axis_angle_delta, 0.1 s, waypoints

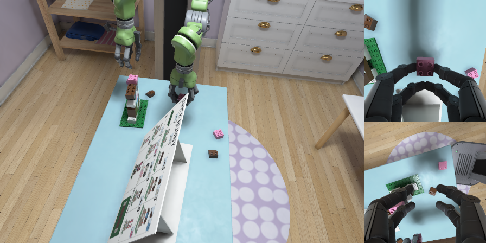R 450 60 904, 1 1 -100, -99 -13 -1, 42, tips 18 -29 146, 18 29 146, -18 29 147, -18 -29 146. L 476 311 832, 0 0 -100, -25 97 0, 24, tips 18 20 145, 18 -21 146, -18 -5 141, -18 5 140. Base. Camera 1116 582 1498, -61 -25 -75, -45 89 7

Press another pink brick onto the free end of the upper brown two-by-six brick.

right position: -2.3 -1.8 -3.2; rotation: -0.01 0.01 1.00 29.8; gripper: 4.3; thumb: 0.0 0.0 0.1; index: 0.0 0.1 0.0; middle: 0.0 0.0 0.0; ring: 0.0 0.0 0.0
left position: 5.2 -7.6 4.2; rotation: -0.56 -0.31 0.77 0.7; gripper: 1.1; thumb: 0.0 -3.4 -1.8; index: 0.0 4.7 -3.0; middle: 0.0 2.8 -2.1; ring: 0.0 -2.8 -2.1
base: 0.0 0.0 0.0
